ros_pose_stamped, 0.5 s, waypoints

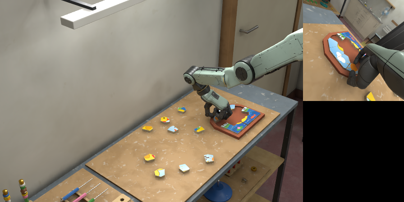R 567 -138 27, 0 0 -100, -93 -37 0, 16, tips 22 32 129, 23 79 131, 8 54 76, -13 52 67. Base. Camera -359 1302 1227, 58 -61 -54, -74 -68 -2
pose: {position: {x: 0.5673, y: -0.1380, z: 0.0274}, orientation: {x: 0.826, y: -0.563, z: -0.001, w: 0.001}}
gripper: {position: 0.0156}
thumb: {thumb_x: 0.0222, thumb_y: 0.0317, thumb_z: 0.1292}
index: {index_x: 0.0230, index_y: 0.0789, index_z: 0.1311}
middle: {middle_x: 0.0081, middle_y: 0.0539, middle_z: 0.0757}
ring: {ring_x: -0.0134, ring_y: 0.0516, ring_z: 0.0675}
base: {forward: 0.0000, left: 0.0000, turn_left: 0.000}

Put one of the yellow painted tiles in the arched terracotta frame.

pose: {position: {x: 0.5676, y: -0.1380, z: 0.0277}, orientation: {x: 0.826, y: -0.563, z: 0.000, w: 0.000}}
gripper: {position: 0.0190}
thumb: {thumb_x: 0.0222, thumb_y: 0.0297, thumb_z: 0.1290}
index: {index_x: 0.0230, index_y: 0.0817, index_z: 0.1310}
middle: {middle_x: 0.0081, middle_y: 0.0531, middle_z: 0.0764}
ring: {ring_x: -0.0133, ring_y: 0.0508, ring_z: 0.0680}
